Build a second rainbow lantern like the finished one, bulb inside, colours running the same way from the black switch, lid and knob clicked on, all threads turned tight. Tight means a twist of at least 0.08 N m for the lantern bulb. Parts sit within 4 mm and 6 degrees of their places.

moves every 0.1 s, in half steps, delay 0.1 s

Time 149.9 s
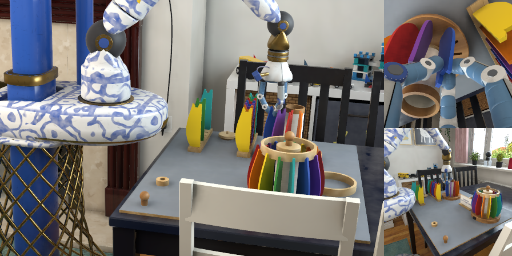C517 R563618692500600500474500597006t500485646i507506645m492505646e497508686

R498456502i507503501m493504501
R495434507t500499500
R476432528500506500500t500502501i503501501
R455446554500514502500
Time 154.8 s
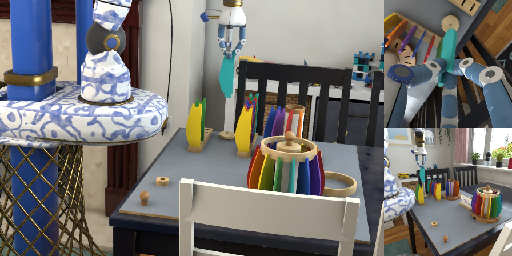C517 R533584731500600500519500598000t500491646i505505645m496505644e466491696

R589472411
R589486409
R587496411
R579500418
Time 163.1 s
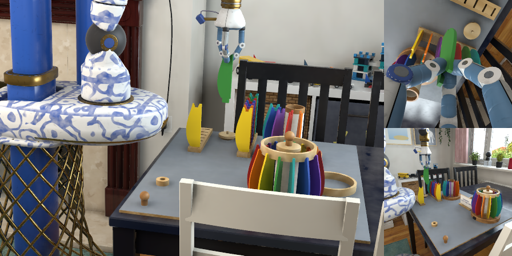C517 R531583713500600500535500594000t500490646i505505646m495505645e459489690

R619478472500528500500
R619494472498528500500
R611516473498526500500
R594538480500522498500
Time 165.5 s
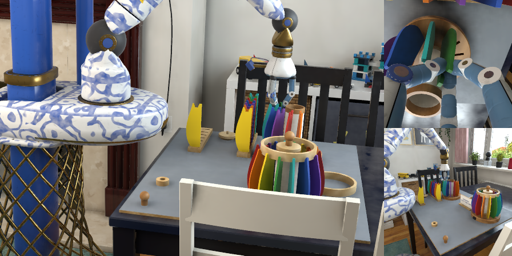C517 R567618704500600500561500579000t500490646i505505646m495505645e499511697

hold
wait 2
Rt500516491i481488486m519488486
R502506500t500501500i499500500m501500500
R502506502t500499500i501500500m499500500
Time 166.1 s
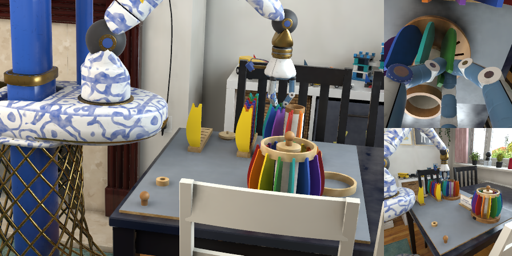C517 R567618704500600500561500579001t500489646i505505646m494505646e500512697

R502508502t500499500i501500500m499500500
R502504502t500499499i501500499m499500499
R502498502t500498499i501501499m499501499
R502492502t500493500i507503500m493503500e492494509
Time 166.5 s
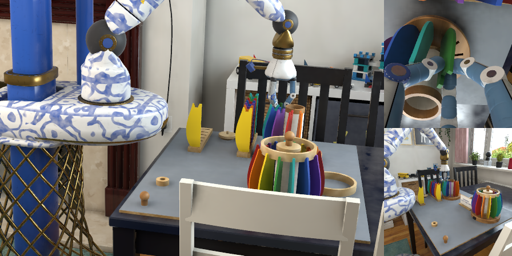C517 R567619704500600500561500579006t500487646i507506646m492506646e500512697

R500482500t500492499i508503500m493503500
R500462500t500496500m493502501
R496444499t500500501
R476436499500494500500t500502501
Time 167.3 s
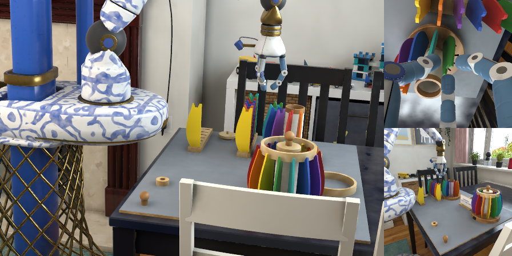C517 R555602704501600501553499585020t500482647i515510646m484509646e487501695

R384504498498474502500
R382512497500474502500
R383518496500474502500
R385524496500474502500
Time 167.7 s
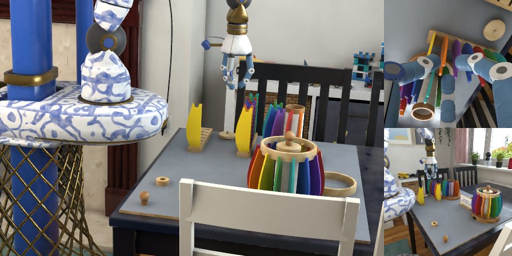C517 R527603703501600500534500594020t500482647i515510646m484509646e465490691

R391528497500476502500
R409526497500480502500
R433520497500486502500
R464512499500492502500i501500500
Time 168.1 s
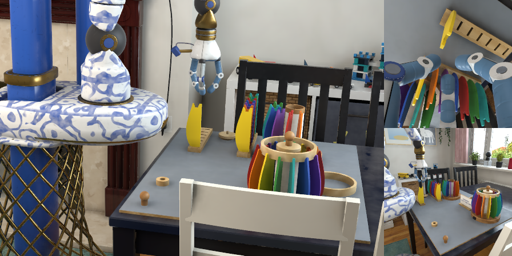C517 R510607703501600500521500598020t500482647i515510646m484509646e455488688

hold
R498502500
hold
R500504500
R500518498
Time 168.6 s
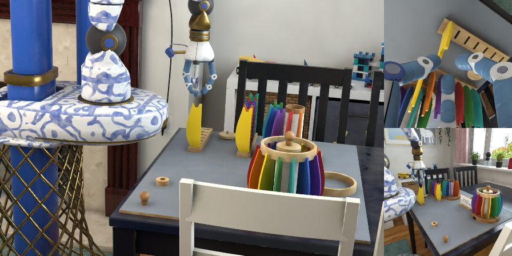C517 R506608703500600500519500598020t500482647i516510646m484509646e452488688

R501534496
R499542496
R499544496
R499542496
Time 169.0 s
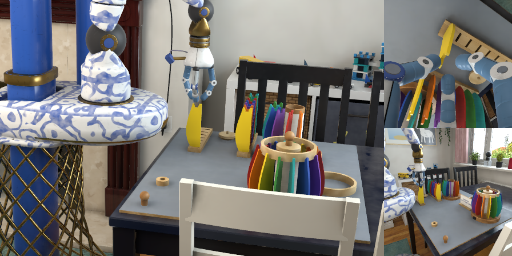C517 R506614702500600500519500598020t500482647i516510646m484509646e457489689

R499536496
R498524498
hold
R500502500
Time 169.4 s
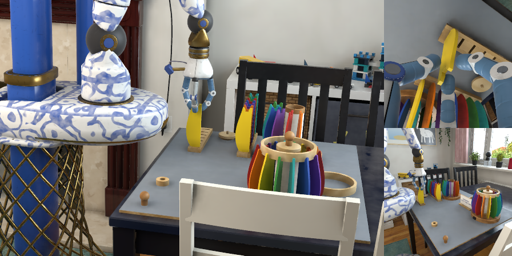C517 R506621701500600500519500598020t500482647i516510646m484509646e464490691

hold
Rt500503500i498499500m502499500
Rt500505500i496498500m504498500
R500502502t500505500
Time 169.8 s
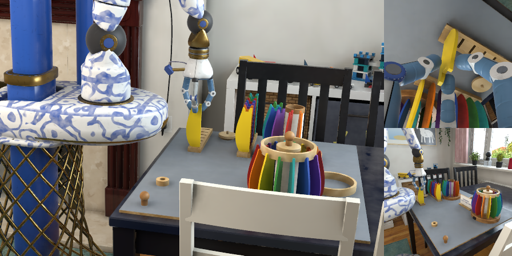C517 R506621701500600500519500598018t500483647i515509646m485509647e464490691

R501502504t500505500i496498500m504497500
Rt500505500i496497500m504497500
R502504502t500506500m504497500
R500504502t500500499i496497500m500500499
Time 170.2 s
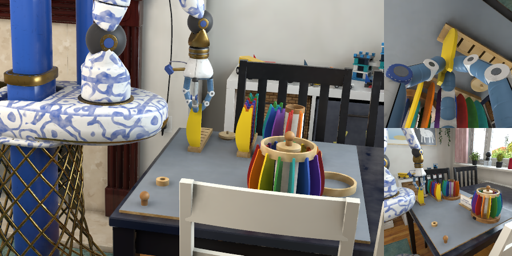C517 R506620702500600500519500598009t500488647i511507647m489507647e464490691

R499502504i495497500m499500499
R501502504i495496500
Rt500509496i493495495m508495496
R502498500t500522489i480487484m523486485
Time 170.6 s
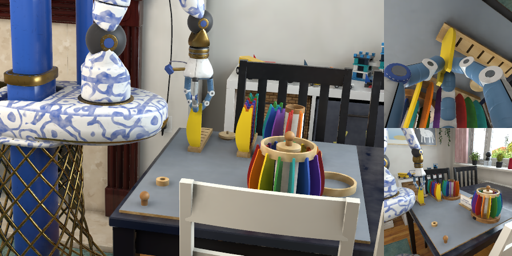C517 R506621703500600500519500598007t500487647i507505648m489507646e464490691

R504472499t500531480i471481470m533481472
R510440500500504500500t500532477i469479467m531479469
R530416502500512500500i470479468m531480469
R552404506500520502500t500530478i469479467
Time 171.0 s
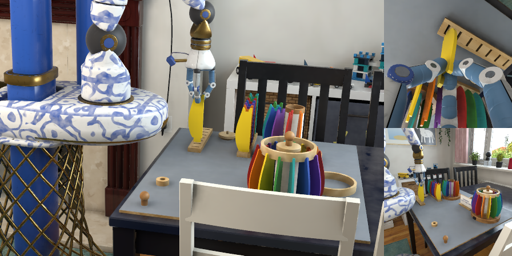C517 R508612703500600500521500598000t500491646i505505645m495505644e458489689

R566398507500526502500
R570400506500528502500
R576406507500530500500
R586414509500532500500
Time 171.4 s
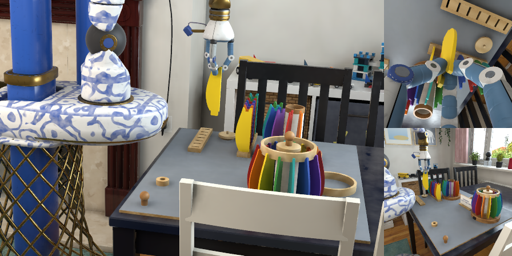C517 R522590704500600500538500592000t500491646i505505645m495506644e453488688

R598432509500538500500
R608454509502544500500
R619476509502548500500e592530528
R622492510500548500500
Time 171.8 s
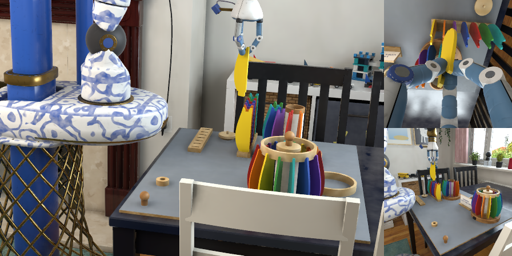C517 R543577706499600500563500577000t500491646i505505645m495506644e464490690

R620504511500548500500
R612512510500544498500
R593528506500536498500
R568546505500526498500
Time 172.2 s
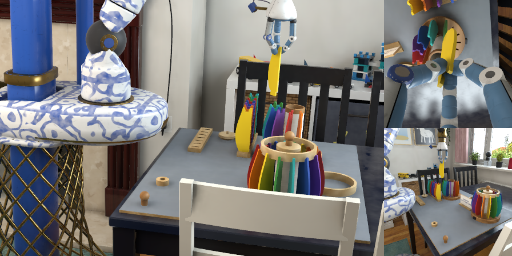C517 R567577708499600500585501553000t500491646i505505645m495506644e486501696

R538574503500516498500
R514594501
R502604500
R500600500
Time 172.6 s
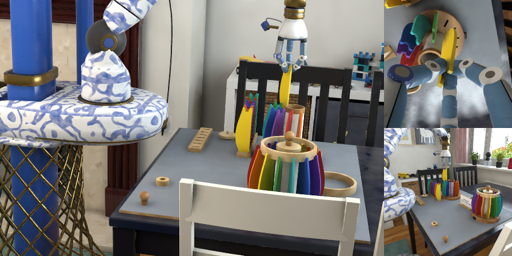C517 R573593708499600500589501545000t500491646i505505645m495506644e496509699

R500586500
R498566500
R498538500500502498500
hold
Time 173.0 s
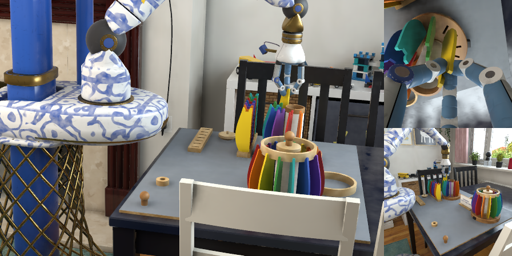C517 R573609708499600500589501545000t500491646i505505645m495506644e500513699

hold
hold
hold
R496516499
R493528497500502500500
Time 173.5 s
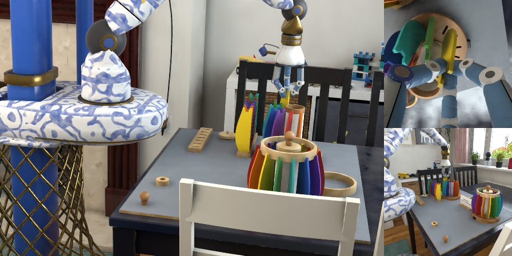C517 R574609708500600500590500544000t500491646i505505645m495506644e500513700

R494528497
R496522497500502500500
R498518500
R500518500
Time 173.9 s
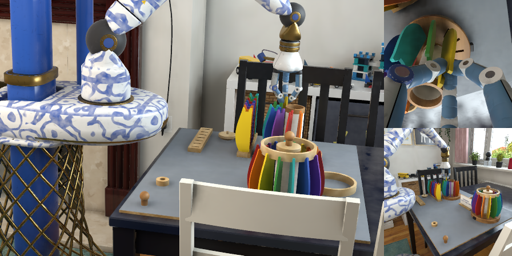C517 R572614708500600500590500543000t500491646i505505645m495506644e501514700

R500522500
R500524498
R500516500
R500508500
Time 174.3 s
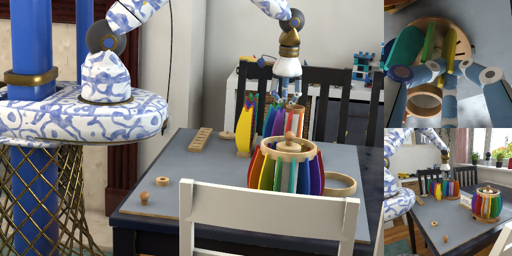C517 R572618708500600500590500543000t500491646i505505645m495506644e503516700

hold
hold
hold
Rt500523485i475483477m524484478
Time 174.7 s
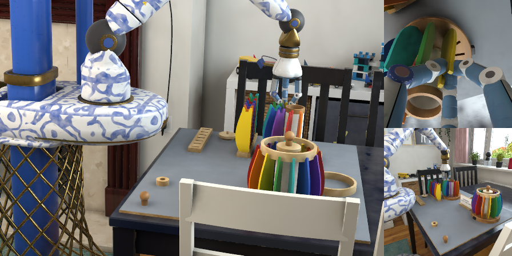C517 R573618708500600500590500543000t500491646i505505645m495506644e503516700

Rt500508496i490494494m509494494
R502508500t500499500i501500500m500500501
R504508501t500499500i501500500m499500500
R504506501t500499499i501500499m499500499
R502498500t500499499i501500499m498501499
R502490500t500495500i505503500m495502500
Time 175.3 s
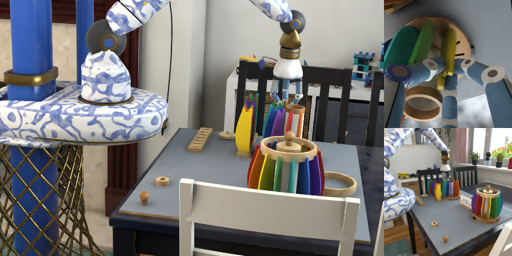C517 R573619708500600500590500543005t500488646i508507646m493507645e503516700

R500482500t500493500i507503500m494502501
R498456500i507502501m493501502
R492434498500492500500t500498501
R464432495500466500500
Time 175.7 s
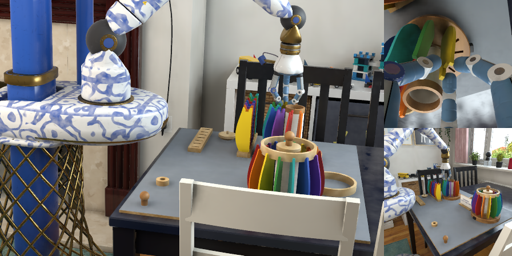C517 R573614708500600500590500543017t500482646i513509646m488509645e502514700

R433450489500438500500
R405482484500412500500e427440476
R394512481498400500500m499500500
R403528485498408500500
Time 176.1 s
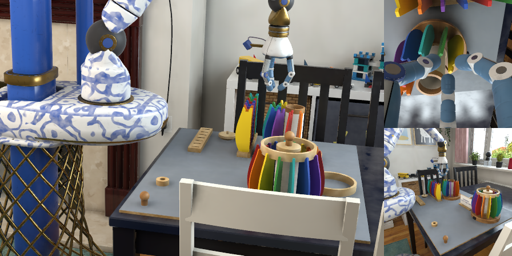C517 R561603706501600500566499575019t500482647i515509646m485509646e490503695

R423528487500428502500
R457520492500458502500
R484508497500484502500
R498504500
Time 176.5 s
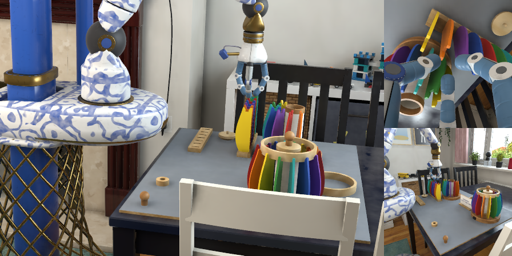C517 R545608703501600500518500598020t500482647i515509646m484509646e481497691

hold
R500506500
R500518500
R500534500
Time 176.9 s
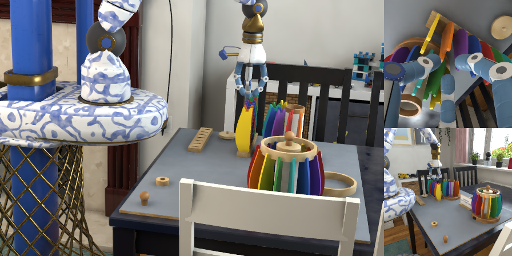C517 R545608703500600500518500598020t500482647i515509646m484509646e481497691

R500542498
R498542498
R498542498
R500536498
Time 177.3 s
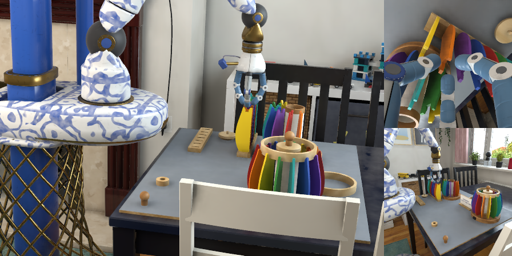C517 R545616703500600500518500598020t500482647i515509646m484509646e485500692

R500524500
hold
R498502500
hold
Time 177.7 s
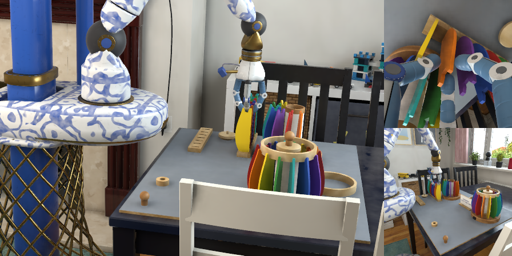C517 R545621703500600500518500598020t500482647i515509646m484509646e488502692

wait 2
Rt500506499i496497500m504498500
hold
Rt500506500
Rt500505500i496497500m504498500
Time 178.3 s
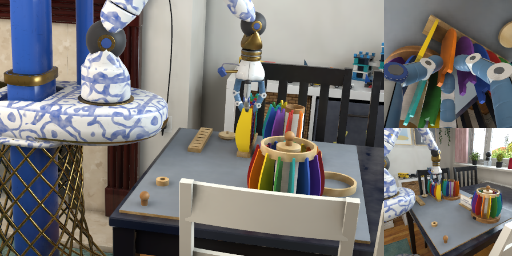C517 R544621703500600500518500598013t500486646i513508647m487508646e488502692

R500502498t500501500i496498500m504498500
Rt500499500i501500500m504497500
Ri501500500m505497500
Rt500507497i493495496m506496496
